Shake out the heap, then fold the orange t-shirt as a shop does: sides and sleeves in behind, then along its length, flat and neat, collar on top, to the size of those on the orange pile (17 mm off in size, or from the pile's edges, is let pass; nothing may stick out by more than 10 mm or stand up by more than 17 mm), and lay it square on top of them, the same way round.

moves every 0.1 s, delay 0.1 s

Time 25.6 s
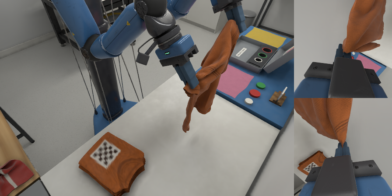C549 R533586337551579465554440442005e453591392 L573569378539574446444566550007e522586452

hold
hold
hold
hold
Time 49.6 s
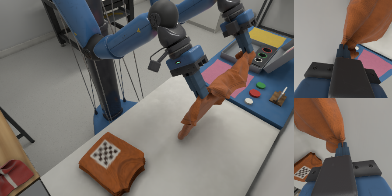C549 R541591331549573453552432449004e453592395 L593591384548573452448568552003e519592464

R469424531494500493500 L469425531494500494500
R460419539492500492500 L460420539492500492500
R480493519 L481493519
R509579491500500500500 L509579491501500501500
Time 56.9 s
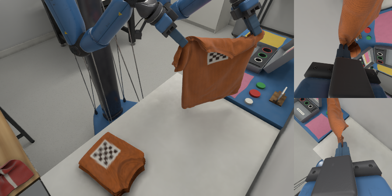C549 R534586392573568498512484402004e434598410 L605585406556571457499552585003e523593470

R498499522511501499500 L499498505504504497500
R498498522511501499500 L499499505505505496500
R498498523511502500500 L499499506505505496500
R498499523511502500500 L499499506505504497500
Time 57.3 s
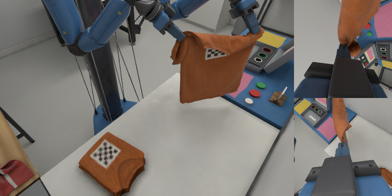C549 R533585401574567508509502400004e432598411 L605585408557571459507546589003e523593471

R497499523511501499500 L498499506505504497500
R497498524511501499500 L498498506505505496500
R498498524511502499500 L498498506505505496500
R498498523511502499500 L498498505504504497500
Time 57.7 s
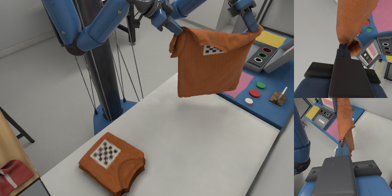C549 R532585412575564517506518402004e429598412 L604584411558571460516538591003e522593472

R497498523511502499500 L498499506504504497500
R497498524511502499500 L498499506505505496500
R497499525512501499500 L497499506505505496500
R497499525512501499500 L497498506505504497500
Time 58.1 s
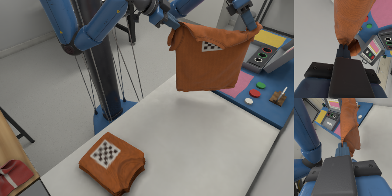C549 R531584422576560525503534406004e425599413 L603584414559571461524531592003e521594473

R497498525511502499500 L497498506505504497500
R497498524510502499500 L497499506504504497500
R498498518508501499500 L497499504503503497500
R498499511505500499500 L498499502502502498500
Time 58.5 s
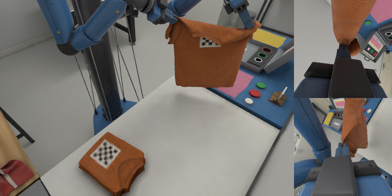C549 R530583433577555532501549413004e421599413 L602583416560571462531524592003e519595474

R499500505503500500500 L499500501
L500500500501501500500
R500499500
hold
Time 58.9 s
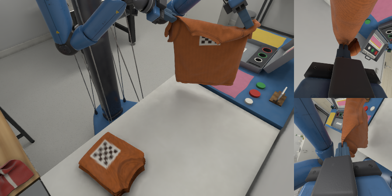C549 R530583435578553534501552415004e419599413 L602583417560571462533521592003e519595475

hold
hold
R500501500 L500501501
R500507500e499507500 L500506500e499507501
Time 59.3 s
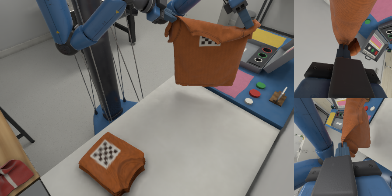C549 R530583435578553534501552415004e419599413 L602583417560571462533521592003e519595475

R500515500e499515500 L500514500e500516500
R500521500e498520500 L500522500e499521501
R500525500e496520500 L500526500e496522503
R500522500e497520500 L500522500e498521501
